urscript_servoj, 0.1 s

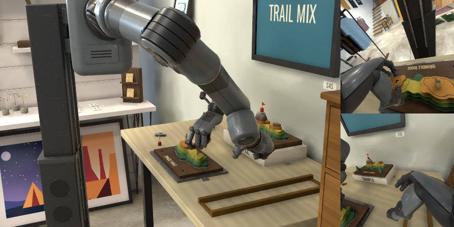R joints 43 78 -82 113 128 -3 -8, 461 -165 120, -16 65 -74, 97 24 0, 64, tips 17 6 124, 27 87 125, 6 87 125, -13 41 66. L joints 40 37 -69 103 87 -75 -68, 342 26 72, -11 12 -99, 70 71 1, 14, tips 17 -25 107, 26 -66 109, 6 -45 65, -14 -43 58. Torso joints 834. Base. Camera 111 -1261 566, 10 96 -27, 99 -11 -3
servoj([0.7524, 1.3670, -1.4297, 1.9803, 2.2369, -0.0585, -0.1331]) # right
rq_move(85) # right
set_thumb([0.017, 0.006, 0.124]) # right
set_index([0.027, 0.087, 0.125]) # right
set_middle([0.006, 0.087, 0.125]) # right
set_ring([-0.013, 0.041, 0.066]) # right
servoj([0.6979, 0.6500, -1.2110, 1.8036, 1.5272, -1.3167, -1.1886]) # left
rq_move(219) # left
set_thumb([0.017, -0.025, 0.107]) # left
set_index([0.026, -0.066, 0.109]) # left
set_middle([0.006, -0.045, 0.065]) # left
set_ring([-0.014, -0.043, 0.058]) # left
set_torso([0.834])
set_base([0.000, 0.000, 0.0000])

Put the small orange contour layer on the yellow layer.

servoj([0.7504, 1.3672, -1.4274, 1.9800, 2.2369, -0.0595, -0.1336]) # right
set_thumb([0.017, 0.007, 0.124]) # right
set_index([0.028, 0.086, 0.125]) # right
set_middle([0.006, 0.087, 0.124]) # right
servoj([0.6973, 0.6478, -1.2119, 1.8000, 1.5259, -1.3154, -1.1902]) # left
rq_move(229) # left
set_thumb([0.018, -0.027, 0.106]) # left
set_index([0.026, -0.062, 0.107]) # left
